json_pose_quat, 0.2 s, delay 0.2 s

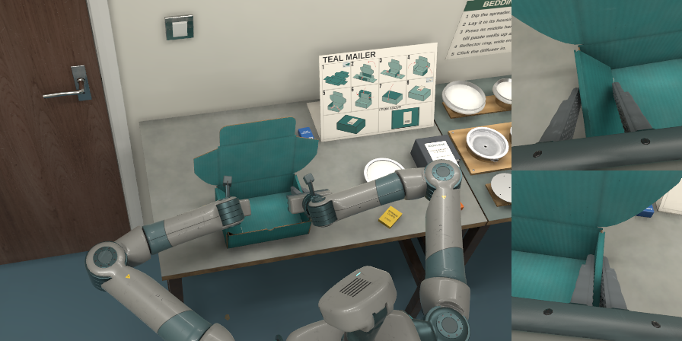R 683 -67 43, 77 1 -64, 1 -100 0, 9. L 651 168 50, 59 -10 -80, -4 -100 9, 51. Base. Camera -415 402 1623, 60 -18 -78, -23 -97 5
{"right": {"position": [0.683, -0.067, 0.043], "rotation": [0.003, -0.905, -0.003, -0.425], "gripper": 0.009}, "left": {"position": [0.651, 0.168, 0.050], "rotation": [0.048, 0.949, -0.007, 0.310], "gripper": 0.051}, "base": [0.000, 0.000, 0.000]}

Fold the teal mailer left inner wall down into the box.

{"right": {"rotation": [0.006, -0.906, -0.005, -0.423], "gripper": 0.005}, "left": {"position": [0.675, 0.186, 0.034], "rotation": [-0.003, 0.906, 0.010, 0.422], "gripper": 0.001}, "base": [0.000, 0.000, 0.001]}
